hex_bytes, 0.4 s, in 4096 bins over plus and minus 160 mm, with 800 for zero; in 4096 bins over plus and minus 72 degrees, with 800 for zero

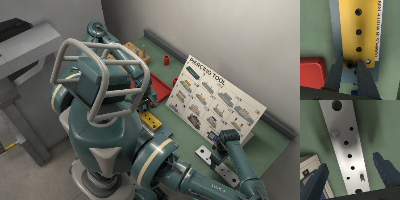R 274 1103 489, 1 100 -1, -75 0 -66, 76. L -50 1091 762, 0 100 1, -89 0 -45, 23. Base. Camera 1160, -2 80 60, 100 2 0

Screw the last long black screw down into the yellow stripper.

8008008008008008004F88008008008008017F5FF2800800800
